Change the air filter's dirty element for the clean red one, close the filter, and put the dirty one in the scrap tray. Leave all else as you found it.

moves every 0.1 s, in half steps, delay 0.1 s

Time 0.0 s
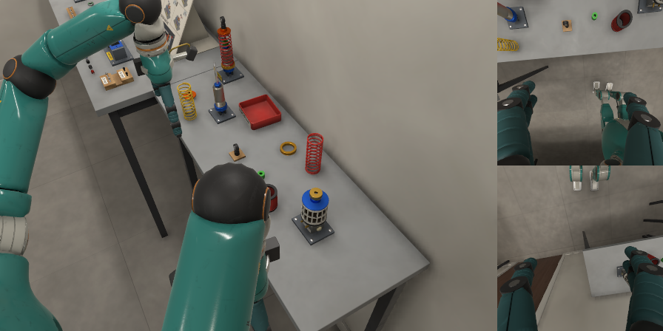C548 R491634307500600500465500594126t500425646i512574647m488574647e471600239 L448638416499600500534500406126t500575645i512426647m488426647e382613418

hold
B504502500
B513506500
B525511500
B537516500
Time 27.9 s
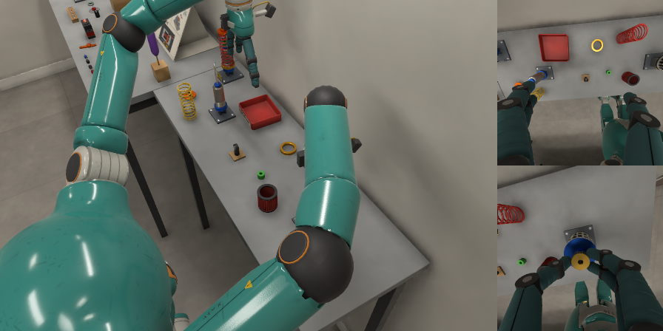C548 R525671382499600500536500407022t500478646i512517647m488517647e513611309 L488638454499600500534500406126t500575645i512426647m488426647e422613456

R500500500500388500500t500516494i500488496m500491496e513520496
R501500499500386500500t500514495
R501500499501386499500e511516500
R503500500500386500500
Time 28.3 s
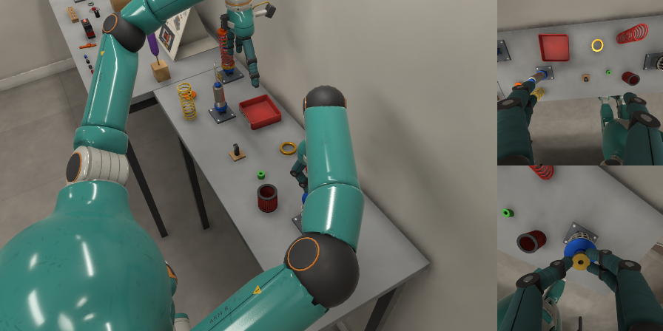C548 R525671383499600499592500461017t500482645i512516646m488516646e515616308 L488638454499600500534500406126t500575645i512426647m488426647e422613456

R503500500500384500500
R503500500500384500500e508516500
R501500501500386500500
R501500501500386500500
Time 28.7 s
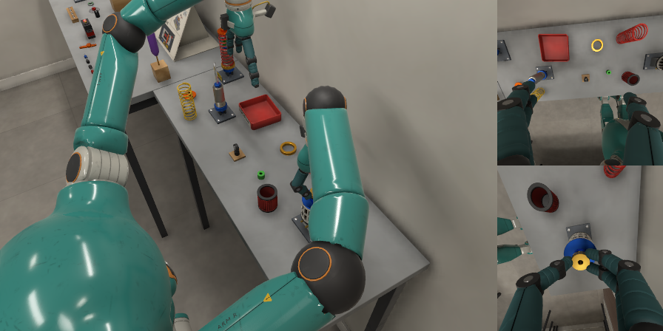C548 R525671382499600500589501545017t500481645i512516646m488516646e518620308 L488638454499600500534500406126t500575645i512426647m488426647e422613456

R501500501500386500500e506514500
R501500501500386500500
R501500501500384500500
R501500501500386500500e504512502
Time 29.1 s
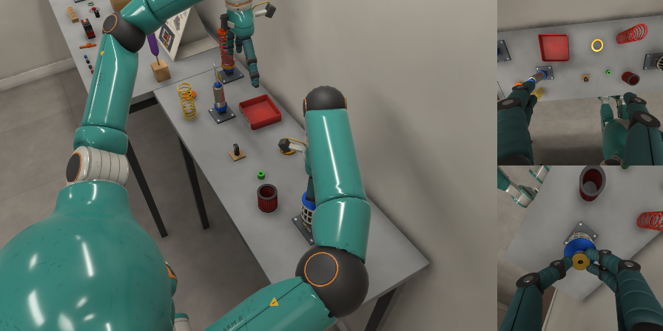C548 R525671382500600499524501597017t500481645i512516646m488516645e519623308 L488638454499600500533500406126t500575645i512426647m488426647e422613456

R501500501500386500500
R501500501500386500500
R500500503500386500500e503512503
R500500503500384500500
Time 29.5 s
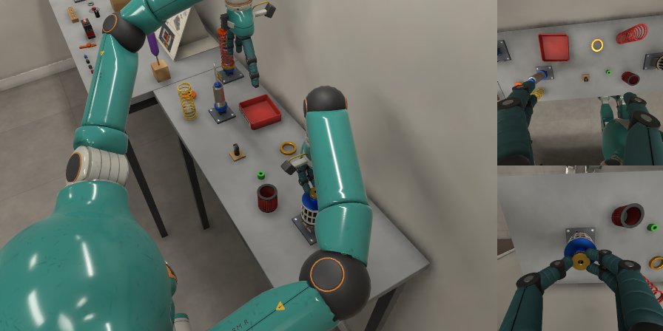C548 R525671382499600499441500581017t500482645i512516646m488516645e520627309 L488638454499600500534500406126t500575645i512426647m488426647e422613456

R500500503500384500500
R500500503500386500500e501508501
R499500501500386500500
R499500501500384500500
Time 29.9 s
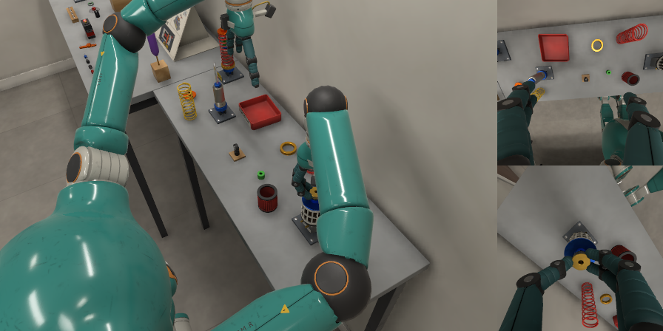C548 R525671382500600499400500507017t500482645i512516646m488516646e521629310 L488638454499600500534500406126t500575645i512426647m488426647e423613456

R499500501500384500500e501506501
R499500501500386500500
R500500500500386500500
R500500500500394500500
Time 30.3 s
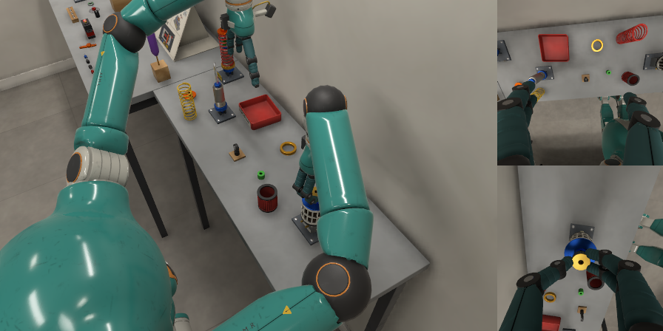C548 R525671383500600500430500428017t500482645i512516646m488516646e522631310 L488638454499600500533500406126t500575645i512426647m488426647e423613456

R500500500500434500500
R500500500500476500500
hold
hold
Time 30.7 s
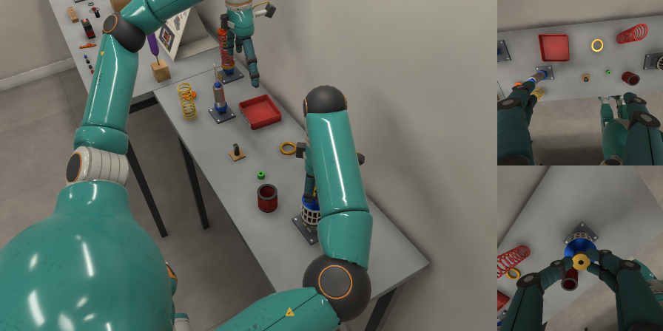C548 R525671383500600500475500403017t500482645i512516646m488516646e522633311 L488638454499600500534500406126t500575645i512426647m488426647e422613456

Rt500510496i500492497m500494498
R500500500500504500500t500503499i500497499m500498499
R500500500500514500500t500499500i500501500m500501500e499492499
R500500500500528500500t500498500i500502500m500502500
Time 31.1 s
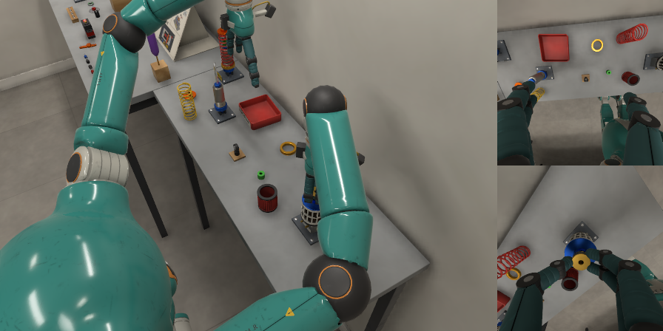C548 R525671383500600500472500404018t500481645i512517646m488517646e522633311 L488638454499600500534500406126t500575645i512426647m488426647e423613456

R500500500500562500500t500497500i500503500m500503500
R500500500500594500500t500497500i500504500m500503500
R500500500500608500500t500497500e497490494
R500500500500612500500i500503500
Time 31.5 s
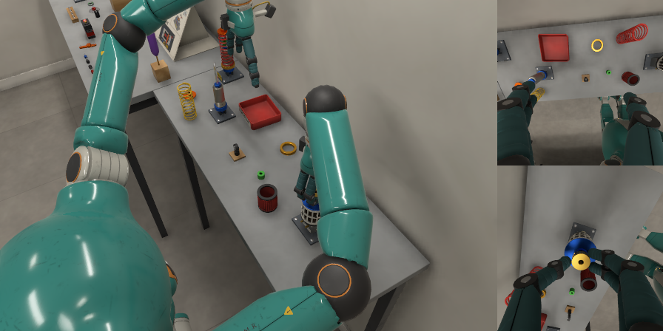C548 R525671383500600500427500432025t500478645i512520647m488520646e522632310 L488638454499600500534500406126t500575645i512426647m488426647e422613456

R499500499500610500500t500499500m500501500e497488494
R500500500500610500500m500502501
R501500499500612500500
R500500500500612500500e496486496
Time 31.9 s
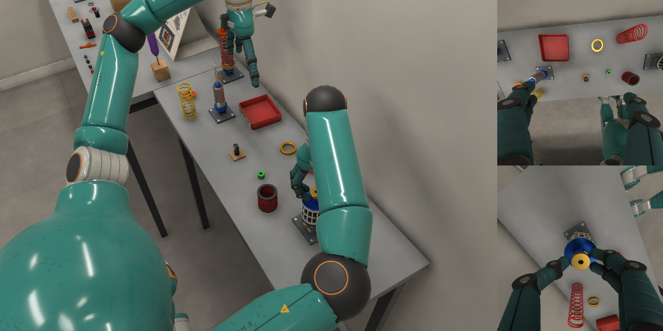C548 R525671383500600499400500509029t500476645i512522647m488522646e521629310 L488638454499600500534500406126t500575645i512426647m488426647e422613456

R500500500500612500500
R499498501500612500500
R500500500500610500500e496488496
R500500500501610499500
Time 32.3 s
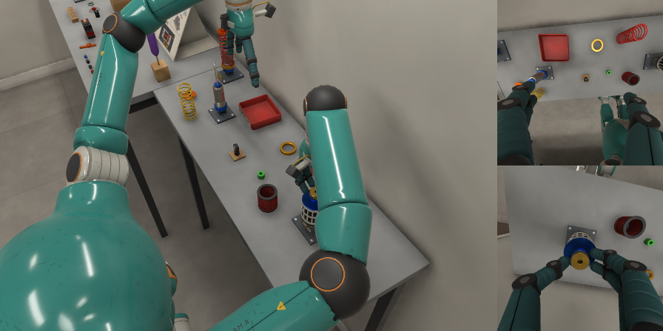C548 R525671383500600499441500581029t500476645i512523647m488523647e520627309 L488638454499600500534500406126t500575645i512426647m488426647e422613456

R500500500501612499500e496484496
R500500500500612500500
R500498500501610501500e494484497
R500500500501612501500
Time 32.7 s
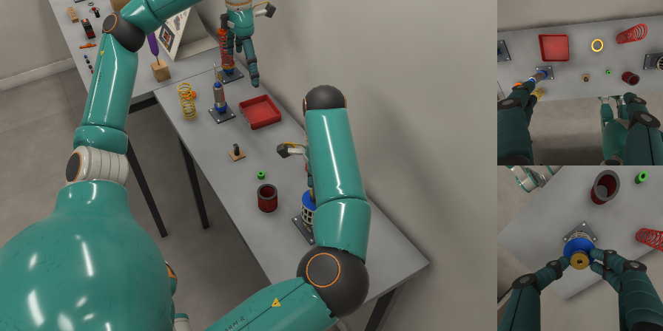C548 R525671383500600499521501598029t500476645i512523647m488523647e519624309 L488638454499600500534500406126t500575645i512426647m488426647e422613456

R500500500500612500500
R500500500500612500500e492482500
R500500500500610500500
R500500500500610500500
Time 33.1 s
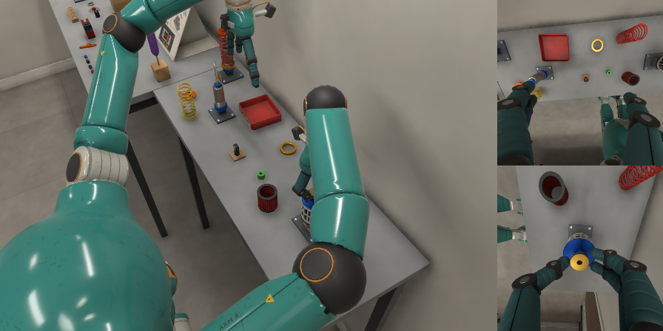C548 R525671383500600499587501549029t500476645i512523647m488523647e518620308 L488638454499600500534500406126t500575645i512426647m488426647e422613456

R500500500500612500500e490480498
R500500500500612500500
R500498500500612500500
R500502500500604500500e489482500
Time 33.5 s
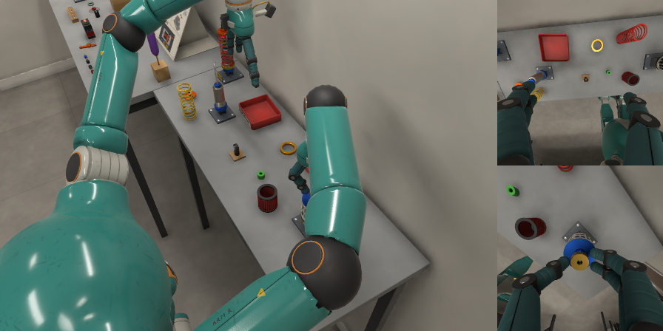C548 R525671383500600499594500467029t500476645i512523647m488523647e516616308 L488638454499600500533500406126t500575645i512426647m488426647e422613456

R499500501500564500500
R497500500500522500500
R500500500
hold
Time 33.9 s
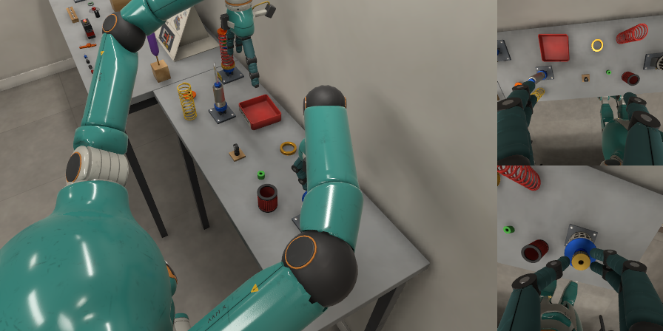C548 R525671383499600500574500433029t500476645i512523647m488523647e514614308 L488638454499600500534500406126t500575645i512426647m488426647e422613456

Rt500504500i500496500m500495500
Rt500505500i500495500
R500498500500498500500t500505500i500495500m500494500
R500498500500496500500t500500499i500495500m500494500
R500500500500494500500t500499500i500495500m500499500
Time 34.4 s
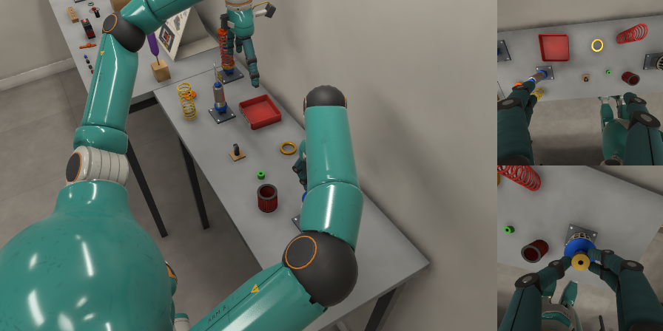C548 R525671383499600500575500434022t500479646i512518647m488519647e514614308 L488638454499600500534500406126t500575645i512426647m488426647e422613456

R499500499500482500500i500495500
R499500499500464500500t500504499i500498499m500496498
R499500501500432500500t500510497i500495498m500492497
R499500501500404500500e507514502
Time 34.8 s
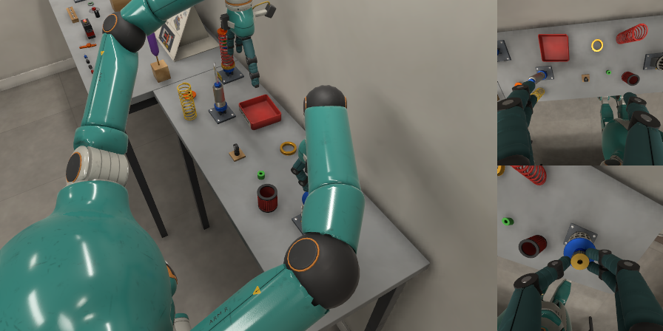C548 R525671382500600500584500446021t500478646i512516647m488517647e515615308 L488638454499600500534500406126t500575645i512426647m488426647e422613456

R500500500500392500500t500510497i500492497m500492498
R500498500500390500500
R500498500500390500500t500511496i500491496m500491497e508514500
R500498500500390500500t500513495i500490496m500491497
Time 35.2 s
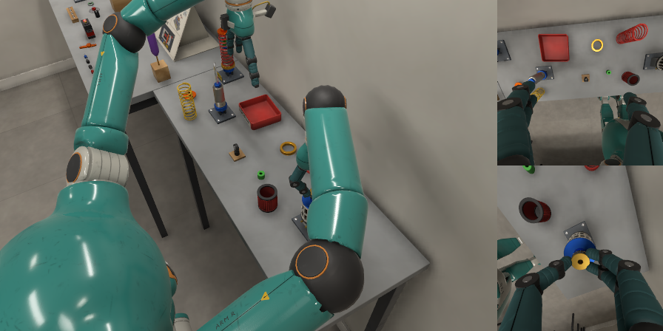C548 R525671382500600500598500520019t500480645i512517647m488516647e517619308 L488638454499600500534500406126t500575645i512426647m488426647e422613456

R500498500500390500500t500511496i500491497m500492497
R500498500500390500500t500512495i500490496m500491496e506514503
R499498501500388500500t500514495i500489496m500490496
R499498501500388500500e504512504
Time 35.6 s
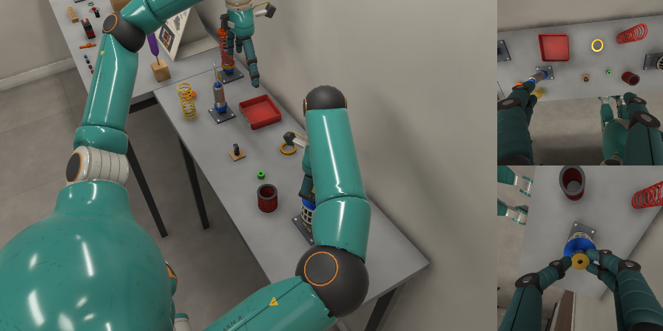C548 R525671382500600500551500586018t500480645i512516647m488515646e519622308 L488638454499600500534500406126t500575645i512426647m488426647e422613456

R500498500500390500500
R500498500500390500500
R500498500500390500500e504512502
R500498500500388500500
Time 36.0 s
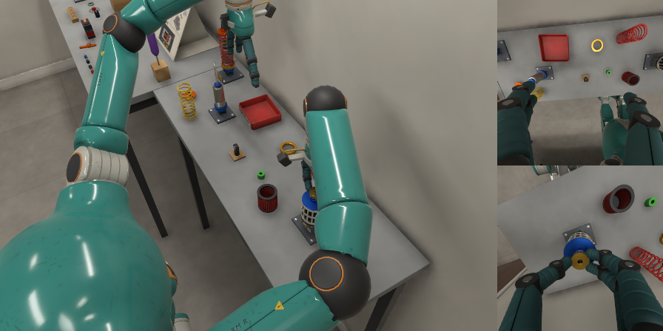C548 R525671382500600500470500595018t500480645i512516647m488515646e520626309 L488638454499600500534500406126t500575645i512426647m488426647e422613456

R499498501500388500500e501506504
R500498500499390499500
R500500500499390499500
R500502500499390501500
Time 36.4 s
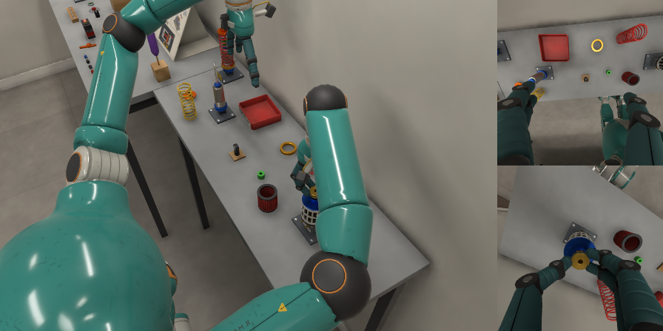C548 R525670383500600500409500541018t500480645i512516647m488515646e521627309 L488638454499600500533500406126t500575645i512426647m488426647e422613456

R500500500500390500500e503510503
R500500500500388500500
R500500500500388500500e501506501
R500500500500390500500
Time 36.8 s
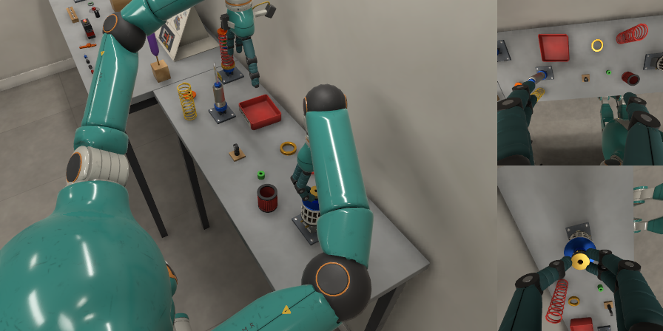C548 R525670383500600500409500459018t500480645i512516647m488515646e521630310 L488638454499600500534500406126t500575645i512426647m488426647e422613456

R500498500500390500500
R500500500500396500500e501508501
R500500500500436500500
R500500500500478500500
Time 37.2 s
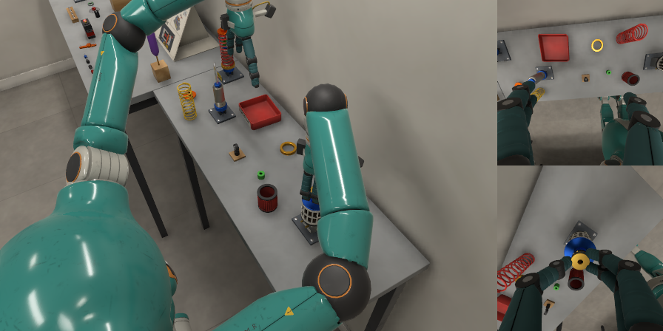C548 R525670383499600500468500405018t500480645i512516647m488515646e522632310 L488638454499600500534500406126t500575645i512426647m488426647e422613456

Rt500511496i500490496m500492498
Rt500509497i500492497m500494498
R500498500
R500488500
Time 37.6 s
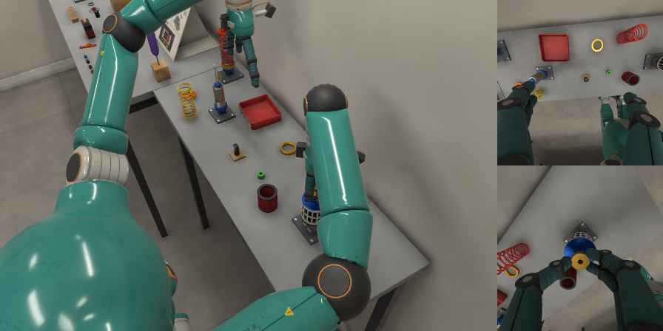C548 R525670383499600500477500403018t500480645i512516647m488515647e522632311 L488638454499600500534500406126t500575645i512426647m488426647e422613456

R500476497
R508472488500506500500
R519476474500512500500e504482475
R533494450500524500500e514478447
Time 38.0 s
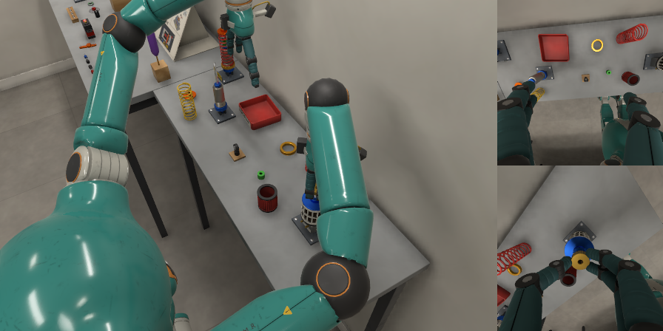C548 R525666382499600500475500403019t500480645i512516647m488516647e521630310 L488638454499600500534500406126t500575645i512426647m488426647e422613456

R544516432500534500500e523490427
R547542430500542500500
R542566439500546500500
R530584456500548500500
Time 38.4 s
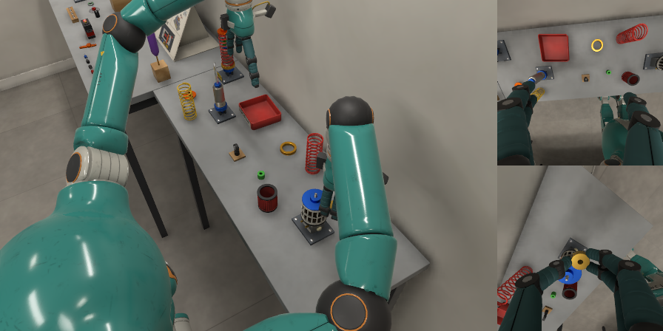C548 R534669369500600500453500412019t500480645i512516647m488516647e526629296 L488638454499600500533500406126t500575645i512426647m488426647e422613456

R520596471500546500500
R511598485497540500500e512542475
R505590493499530501500e509534489
R501570499500516500500t500510497i500491497m500493498
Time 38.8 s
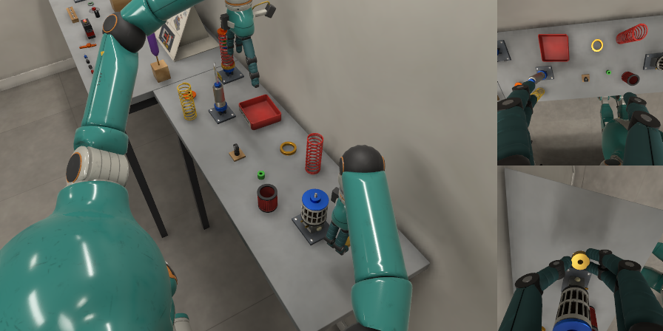C548 R539689362500600499426499433019t500480645i512516647m488516647e530639288 L488638454500600500534500406126t500575645i512426647m488426647e422613456

R501550499t500509497
R500530500
R499518501500500500500i500492497
R500508500
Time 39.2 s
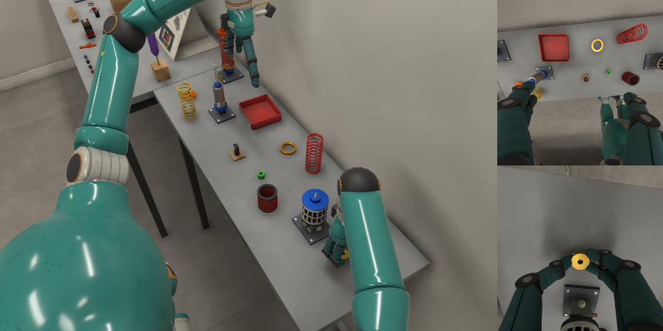C548 R539701361500600499421499438019t500480645i512516647m488515647e531644287 L488638454499600500534500406126t500575645i512426647m488426647e423614456

hold
Rt500511496i500491496m500492497
Rt500512495i500490496m500491497
Rt500510496i500492497m500493497 Lt500496500i500504500m500504500
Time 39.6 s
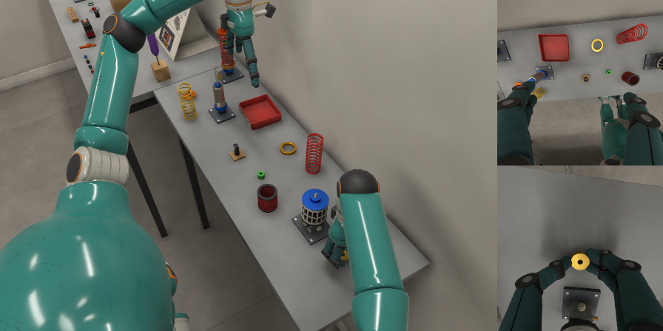C548 R539702361500600499421499438018t500480645i512516646m488515647e531645287 L488638454499600500534500406126t500575645i512426647m488426647e423614456

R500502500t500503499i500497499m500498499 Lt500488500i500512500m500512500
Rt500499500i500501500m500501500 Lt500488500i500512500m500512500
Rt500498500i500502500m500502500 Lt500490500i500511500m500511500
R500502500500498500500t500497500i500503500m500503500 Lt500493500i500511500m500511500
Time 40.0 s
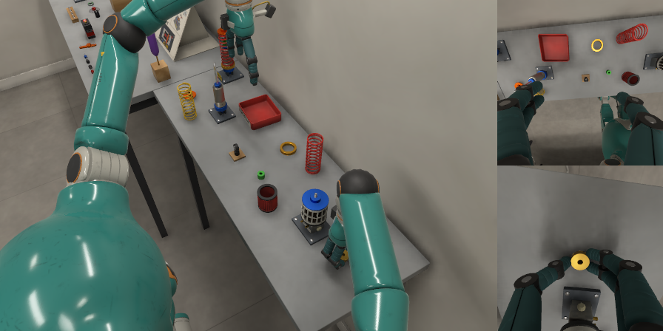C548 R539702361500600499421499438021t500479645i512518646m488516646e531645287 L488638454499600500534500406108t500563646i512438647m488438647e423614456

Rt500496500i500504500m500505500 Lt500495500i500511500m500511500
R500498500500500500500t500487500i500513500m500517500 Lt500495500i500511500m500511500
R500490500500502500500t500476500i500524500m500527500 Lt500494500i500511500m500511500
R500476500t500478500i500522500m500526499 Lt500492500i500511500m500511500
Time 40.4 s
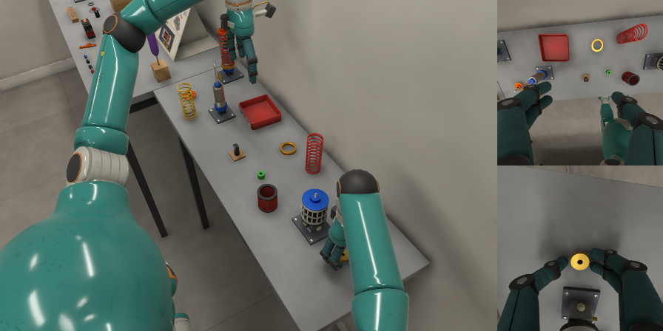C548 R539702361500600499421499438039t500470645i512526646m488527647e531645287 L488638454499600500534500406088t500556646i512451647m488451647e423614456

R499450501t500490500i500512500m500512500 Lt500491500i500504500m500504500
R497428506500498500500t500499500m500502500 Lt500491500i500505500m500505500
R491414514500496500500t500502500 Lt500491500i500504500m500504500
R483410526500496500500t500502500e483448529 Lt500501500i500501500m500501500
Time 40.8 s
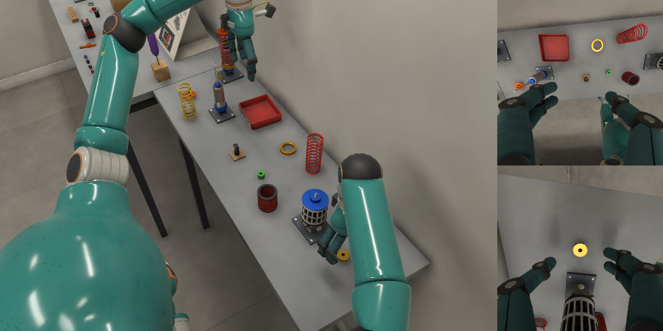C548 R539690362500600500422499438070t500455645i512542647m488543646e530640287 L488638454499600500534500406070t500546646i512459647m488459647e423614456

R474416540500496500500 Lt500495499i500507499m500507499
R465424551500494500500 Lt500497500i500501500m500501500
R459440559500494500500 Lt500496500
R458452563500496500500 Lt500498500
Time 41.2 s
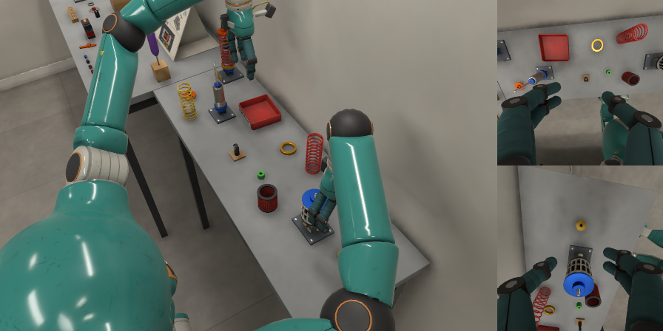C548 R532672371500600500424500435069t500457645i512542647m488543646e526630297 L488638454499600500534500406061t500541646i512463647m488463647e422613456

R464470555
R471488543500498500500
R485514525 Lt500499500
R495536510e503512500
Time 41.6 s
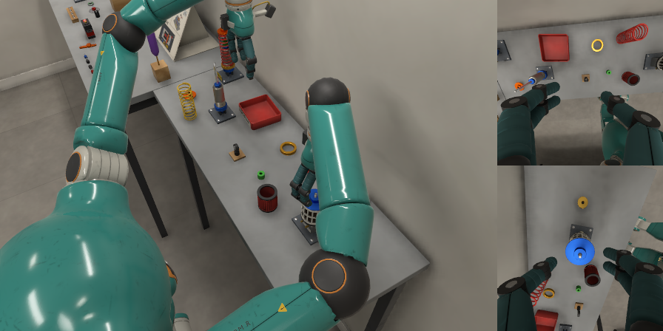C548 R525667382500600499426499433069t500457645i512542647m488543646e520627309 L488638454499600500534500406061t500540646i512462647m488462647e422613456

R500538500
R501524499
R500512500
hold
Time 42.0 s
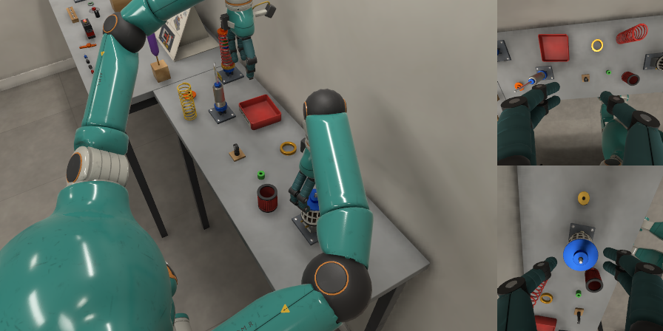C548 R525673383500600499425499433068t500457645i512542647m488543646e521629309 L488638454499600500533500406060t500539646i512462647m488462647e423613456

R500500500
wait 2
R500510500
R501524499
R503540500
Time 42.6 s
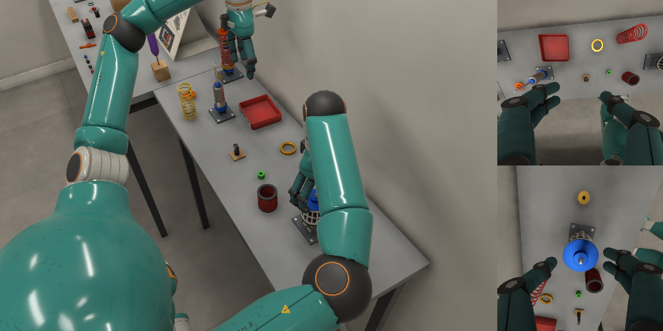C548 R525674383500600500426499433068t500457645i512542647m488543646e522630309 L488638454499600500534500406060t500539646i512462647m488462647e423613456

R500548500
R500540500
R500526500
R500512500
